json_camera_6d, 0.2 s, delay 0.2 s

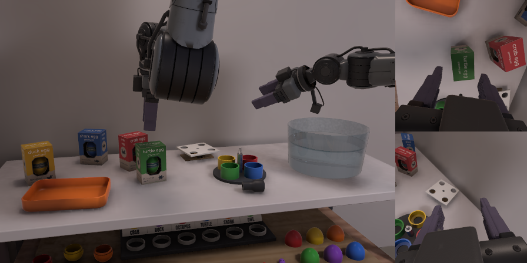R 183 -101 1041, -72 27 64, 39 -60 69, 64. L -124 -26 921, -11 94 31, -17 -33 93, 63. Base. Camera 371, 0 -97 -25
{"right": {"position": [0.183, -0.101, 1.041], "rotation": [-0.576, -0.751, -0.323, 0.395, -0.602, 0.694], "gripper": 0.064}, "left": {"position": [-0.124, -0.026, 0.921], "rotation": [-0.978, -0.051, -0.201, -0.173, -0.329, 0.928], "gripper": 0.063}, "base": [0.000, 0.000, 0.000]}

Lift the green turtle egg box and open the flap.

{"right": {"position": [0.193, -0.120, 1.055], "rotation": [-0.741, -0.434, -0.513, 0.303, -0.897, 0.321], "gripper": 0.064}, "left": {"position": [-0.124, -0.013, 0.939], "rotation": [-0.912, 0.102, -0.396, -0.408, -0.152, 0.900], "gripper": 0.063}, "base": [0.000, 0.000, 0.000]}
